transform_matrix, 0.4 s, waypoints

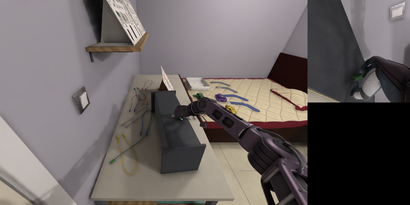R 686 -97 1010, 56 -2 -83, 3 100 0, 14, tips 14 21 91, 14 59 92, 5 37 62, -8 34 54, -18 33 50. Base. Head 4 33. Camera 141 4 1463, 84 6 -54, 7 -100 0
matrix: -0.827 0.027 0.562 0.686 0.020 1.000 -0.019 -0.097 -0.562 -0.005 -0.827 1.010; gripper: 0.014; thumb: 0.014 0.021 0.091; index: 0.014 0.059 0.092; middle: 0.005 0.037 0.062; ring: -0.008 0.034 0.054; little: -0.018 0.033 0.050
base: 0.000 0.000 0.000
head: 0.074 0.575

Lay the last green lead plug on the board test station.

matrix: -0.827 0.028 0.562 0.686 0.020 1.000 -0.019 -0.096 -0.563 -0.005 -0.827 1.046; index: 0.014 0.058 0.091; ring: -0.008 0.034 0.055; little: -0.018 0.033 0.049
